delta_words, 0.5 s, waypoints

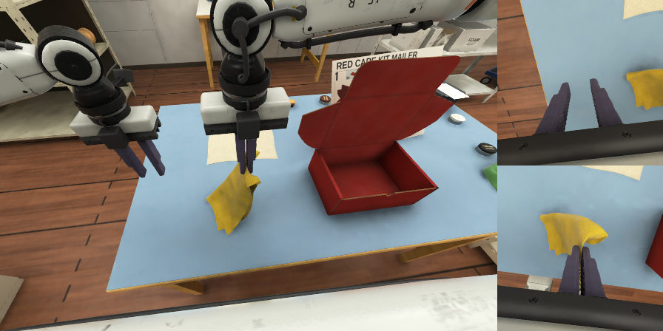R -6 311 243, 0 100 0, 99 0 13, 3. L -242 361 270, 0 100 0, 99 0 14, 35. Base. Head -6 52. Camera 488, 0 78 62, 100 0 0

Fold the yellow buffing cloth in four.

R right 26 up 80 away 6 tipleft 1 close 1 L right 0 tipaway 0 B500500500
